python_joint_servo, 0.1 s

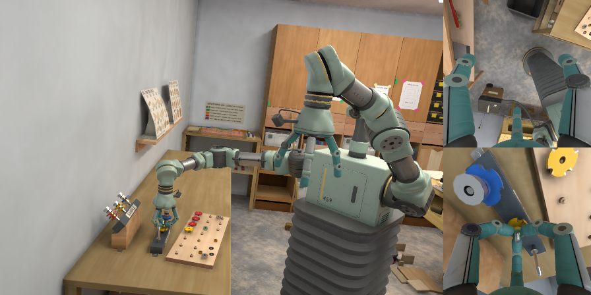R joints 70 71 -75 76 -127 101 79, 464 -559 61, 0 0 -100, 27 96 0, 15, tips 0 -15 131, 14 8 132, -14 7 131. L joints 132 0 -127 25 -104 152 -131, 562 113 504, 0 0 -100, 0 -100 0, 142, tips 0 82 147, 71 -41 147, -71 -41 147. Torso joints 410. Base. Camera 1254 513 711, -69 -69 -22, -72 69 10
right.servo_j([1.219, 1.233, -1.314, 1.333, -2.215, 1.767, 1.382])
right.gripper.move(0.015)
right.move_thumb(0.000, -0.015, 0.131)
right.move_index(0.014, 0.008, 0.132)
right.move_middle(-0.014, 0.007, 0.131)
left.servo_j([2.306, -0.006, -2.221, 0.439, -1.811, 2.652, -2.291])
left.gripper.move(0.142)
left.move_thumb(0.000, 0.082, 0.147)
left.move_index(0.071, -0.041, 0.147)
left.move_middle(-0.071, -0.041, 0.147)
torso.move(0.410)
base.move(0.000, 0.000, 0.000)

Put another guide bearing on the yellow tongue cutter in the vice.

right.servo_j([1.203, 1.230, -1.311, 1.327, -2.209, 1.747, 1.389])
right.gripper.move(0.000)
right.move_thumb(0.000, -0.007, 0.126)
right.move_index(0.001, 0.001, 0.123)
right.move_middle(-0.002, 0.001, 0.123)
